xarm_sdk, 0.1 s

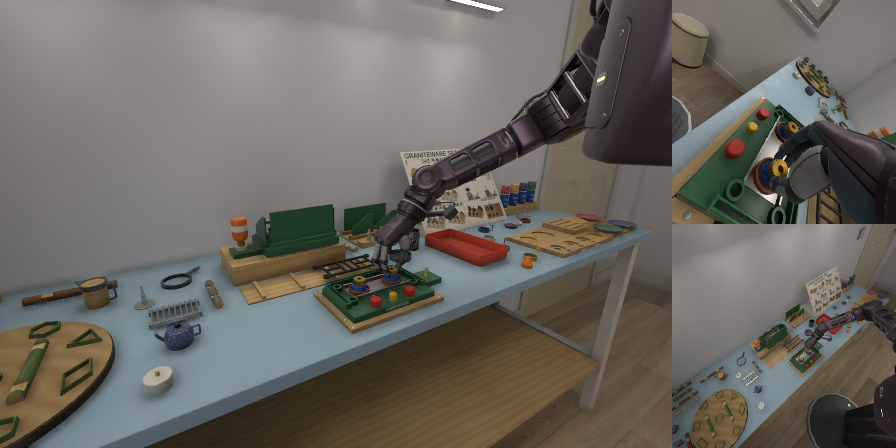R 396 -289 56, 0 -1 -100, 52 85 -1, 17, tips 11 25 104, 20 54 105, 5 54 104, -9 34 52, -17 33 47. Base. Camera 144 316 355, 52 -80 -29, -84 -55 -1
arm.set_servo_cartesian([396.0, -289.1, 56.4, -179.6, 0.2, 148.6])
arm.set_gripper_position(174)
arm.move_thumb(11.5, 25.0, 103.8)
arm.move_index(19.8, 54.2, 105.1)
arm.move_middle(5.1, 54.0, 104.1)
arm.move_ring(-8.6, 33.7, 52.2)
arm.move_little(-17.5, 33.1, 46.7)
base.move(0.0, 0.0, 0.0)

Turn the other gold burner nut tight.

arm.set_servo_cartesian([395.6, -289.0, 56.1, -179.8, 0.0, 129.1])
arm.set_gripper_position(20)
arm.move_thumb(14.8, 44.2, 96.7)
arm.move_index(18.1, 43.0, 101.6)
arm.move_middle(5.0, 45.0, 101.1)
arm.move_ring(-8.6, 33.7, 51.2)
arm.move_little(-17.5, 32.9, 45.2)
